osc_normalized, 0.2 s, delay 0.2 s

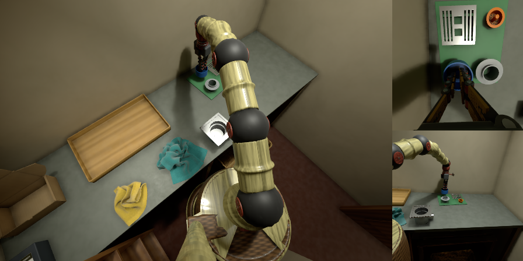R 851 64 112, 1 0 -100, -77 -64 -1, 9. Base. Head -6 65. Camera 46 186 927, 41 -5 -91, -11 -99 0

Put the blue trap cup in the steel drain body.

[-0.288, -0.033, 0.056, -0.001, -0.002, -0.007, 0.90, 0.000, 0.000, 0.000, 0.000, 0.000]
